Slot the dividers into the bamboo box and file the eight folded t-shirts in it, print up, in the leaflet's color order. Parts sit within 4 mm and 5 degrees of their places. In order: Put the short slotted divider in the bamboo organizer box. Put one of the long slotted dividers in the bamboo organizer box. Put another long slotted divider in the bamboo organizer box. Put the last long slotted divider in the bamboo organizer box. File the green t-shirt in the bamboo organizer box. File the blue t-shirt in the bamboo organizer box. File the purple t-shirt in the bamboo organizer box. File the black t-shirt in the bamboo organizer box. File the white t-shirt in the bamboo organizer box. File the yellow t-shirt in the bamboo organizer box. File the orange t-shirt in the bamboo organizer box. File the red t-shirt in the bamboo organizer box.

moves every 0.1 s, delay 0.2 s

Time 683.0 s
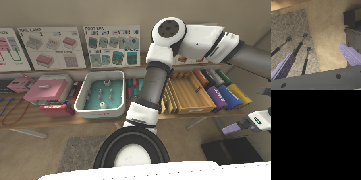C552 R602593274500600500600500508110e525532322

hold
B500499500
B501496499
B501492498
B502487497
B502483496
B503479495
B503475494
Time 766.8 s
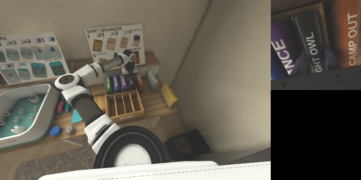C552 R490638381500600501597499525046e435573310

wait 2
R500488500
R501476500
R508466501
R518465502
R533472503
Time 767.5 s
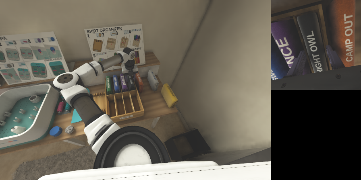C552 R490633381500600501597499525050e435571310

R545482503
R550488504500501500500
R550489504
R550489504500501500500
R551489504
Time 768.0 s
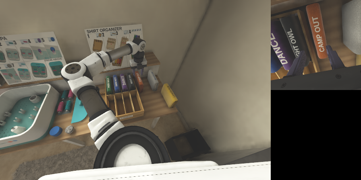C552 R508620383500600501597499525050e445564318

R550489504500501500500
R548489504
R539491503
R529493502
R515497501
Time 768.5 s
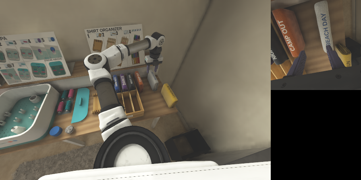C552 R533615385500600500597500523050e464561329

hold
hold
hold
R500500500500500501500
R500501502
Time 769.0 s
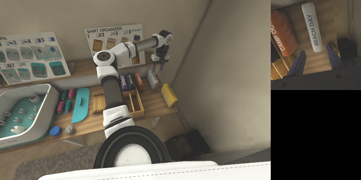C552 R541613386500600500597500523050e470560331

R498511508
R496522514
R496534518
R496539519
R498540513
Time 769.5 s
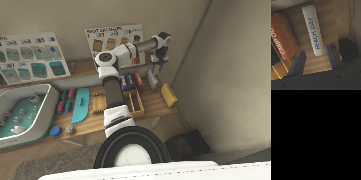C552 R540617389499600500597501523050e471562332

R499537505
R500531501
R500525500
R500514500
hold
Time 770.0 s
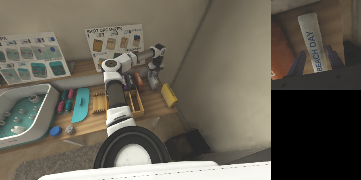C552 R539638394499600500597501523050e473573334

hold
hold
hold
R500500500500500499476
hold
R500500500500500500500
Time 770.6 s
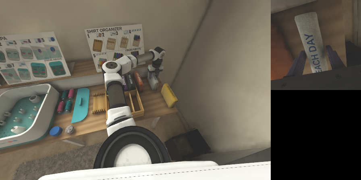C552 R539640394499600500597501523050e473574334

hold
hold
hold
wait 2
R500486500
R500471500
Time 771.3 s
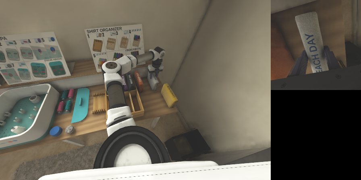C552 R539640394500600500597500523039e473574334

R500457500
R500451500
R500448501
R499449499
R492454494
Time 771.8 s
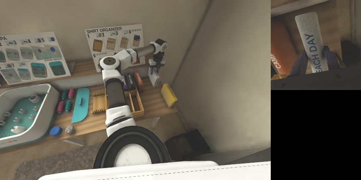C552 R539625394500600500597500523039e473567333

R483461487e483484491
R471477477
R462492468
R457501464
R456502464
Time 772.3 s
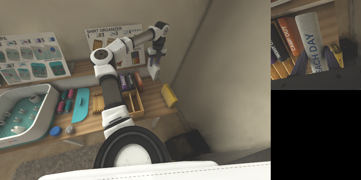C552 R531604387500600501597500523039e461557326

R456502464
R456502464499499500500
R456501463
R456501463
R456501464
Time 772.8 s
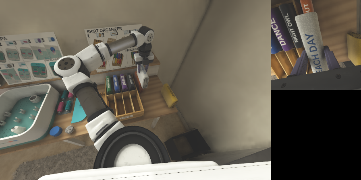C552 R511604370500600501597500524039e442557313

R455502464500500499500
R455502464
R456501463
R457501464499499500500
R456501464
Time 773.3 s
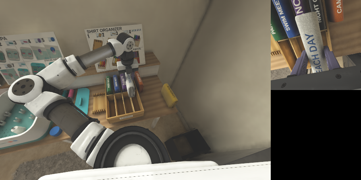C552 R488605351501600501597499524039e422559289

R456501464
R457501465e488501442
R465501471e494491448
R474501479e497492460
R486500488
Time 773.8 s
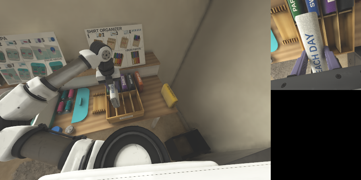C552 R465605332501600501597499525039e412563260

R495500496
hold
hold
R500513500
R499527500
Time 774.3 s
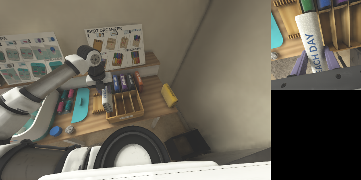C552 R458606326500600501597499525039e412561250

R500537500
R500539500
R501541500
R500540499
R500534499
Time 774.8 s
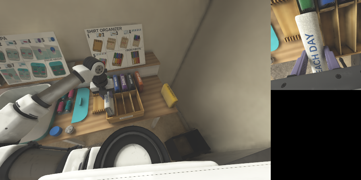C552 R458619326500600500597499525039e411568250

R500528500
R500521500
R501515500
R500507500
hold
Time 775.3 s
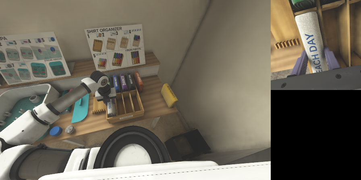C552 R458637326500600500597499525039e410576250

hold
hold
hold
R500500500500500500511
R500499500
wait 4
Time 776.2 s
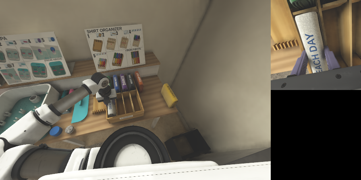C552 R458638326501600500597499525039e410577250

hold
hold
R500487500
R502474500
R510466501
R522468503
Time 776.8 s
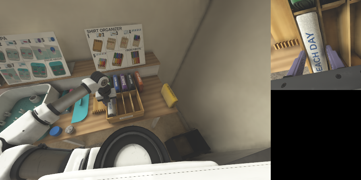C552 R458633326500600500597499525050e410574250

R536477506
R547488507
R553494508
R553495508
R553495508
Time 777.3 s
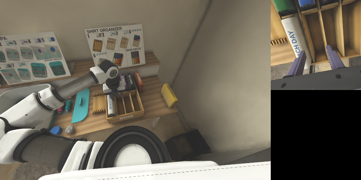C552 R475623329500600500597500525050e412568261

R553495507
R553494508500500500500
R553494508
R553495508
R553495508
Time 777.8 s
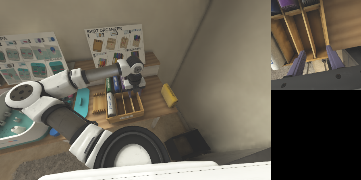C552 R505620334500600500597500525050e425561294

R553494508
R553494507
R553495507
R552495508500500500500
R552495508
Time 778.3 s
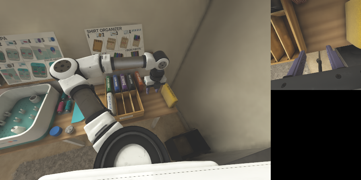C552 R530617337500600500597500525050e441558313

R553495508
R553495508
R550495508
R542495506
R531496504
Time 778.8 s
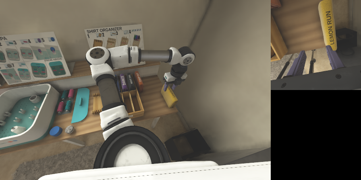C552 R560614342499600500597501525050e471555330

R516498503
R505500501
hold
hold
hold
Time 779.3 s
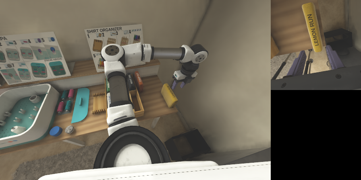C552 R568613344500600500597500525050e479554333

hold
R498511508
R496523515
R495534519
R496538519
R497539513
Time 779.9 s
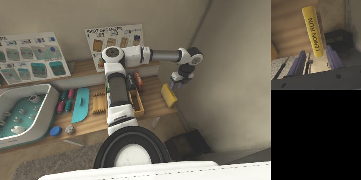C552 R567619347500600500597500525050e479557333

R499536505
R500531501
R500525500
R500514500
R500505500500501500500
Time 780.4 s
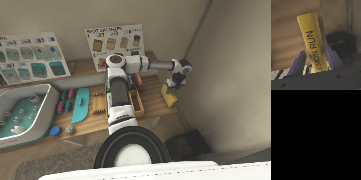C552 R566638352500600500597500525050e479567335

hold
hold
R500499500500500500476
hold
hold
hold
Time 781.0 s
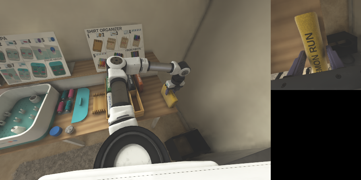C552 R566640352500600500597500524050e479568335

hold
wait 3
R500488500
R500474500
R500460500
R499454500
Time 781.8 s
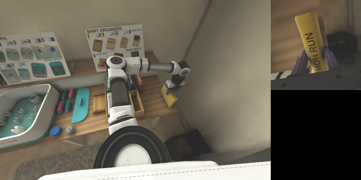C552 R566639352500600500597500524039e479568335

R497452500
R492455499
R476470495
R459486490
R449497488
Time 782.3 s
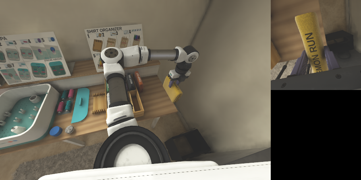C552 R565616352500600500597500524039e477556332

R447500488500499500500
R448501488
R448501488
R448501488
R447502488
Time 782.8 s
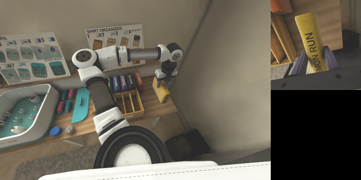C552 R538613345500600501597500525039e449555318

R447501488
R448501488
R448501488
R448501489
R447501489
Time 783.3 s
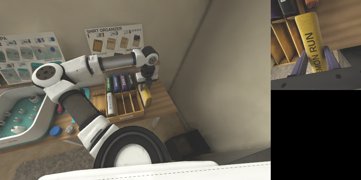C552 R513614339500600501597500525039e431558302

R448501488
R448501488500500500500
R450501489
R459501491
R470500493
